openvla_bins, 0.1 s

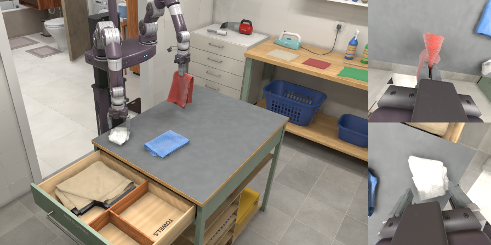R -361 25 1834, -5 84 53, -98 -14 13, 92. L -13 -301 1998, -4 85 52, -62 39 -68, 10. Base. Camera 1911, 4 -85 -52

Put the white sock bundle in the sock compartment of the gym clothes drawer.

128 134 131 128 127 128 251 128 128 128 128 128 128 16 128 128 128
